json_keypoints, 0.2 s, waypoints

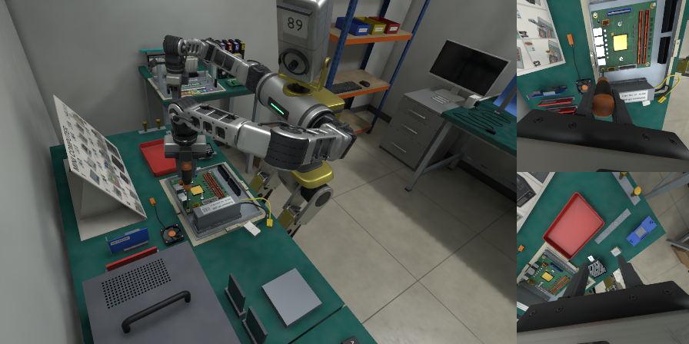R 341 -331 220, 0 0 -100, -50 -87 0, 52. L 450 43 189, 0 0 -100, -94 35 0, 28. Base. Camera 677 675 777, -47 -60 -64, -84 52 13
{"right": {"points": [340.6, -330.4, 339.7, 358.5, -299.3, 219.6, 322.6, -361.9, 219.7]}, "left": {"points": [449.5, 42.7, 309.5, 426.9, 51.2, 189.4, 472.4, 34.4, 189.5]}, "base": [0.0, 0.0, 0.000]}

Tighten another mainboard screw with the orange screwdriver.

{"right": {"points": [341.2, -330.3, 339.6, 359.0, -299.2, 219.6, 323.2, -361.8, 219.7]}, "left": {"points": [450.3, 43.4, 305.4, 437.7, 57.8, 185.4, 463.3, 29.0, 185.5]}}
